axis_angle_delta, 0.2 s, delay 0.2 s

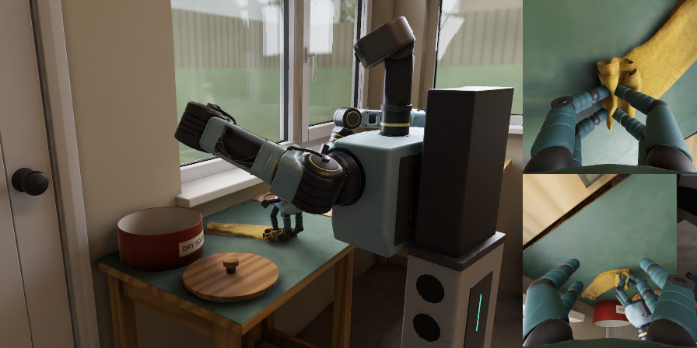R 365 -136 121, 10 36 -93, -96 29 1, 80, tips 18 -48 131, 19 48 131, -19 48 131, -19 -48 131. L 354 40 20, 22 -5 -97, 94 -24 22, 4, tips 19 12 128, 19 -8 127, -19 -9 127, -19 10 128. Base. Camera -448 830 466, 73 -64 -24, -66 -75 -1

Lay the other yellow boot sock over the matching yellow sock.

right position: 0.0 0.0 0.0; gripper: 8.1; thumb: 0.0 -0.1 0.0; index: 0.0 0.0 0.0; middle: 0.0 0.0 0.0; ring: 0.0 0.0 0.0
left position: 0.7 -0.2 0.3; rotation: 0.24 0.97 0.00 12.9; gripper: 0.0; thumb: 0.0 -1.9 -0.9; index: 0.0 2.6 -1.6; middle: 0.0 2.8 -1.8; ring: 0.0 -2.9 -1.8
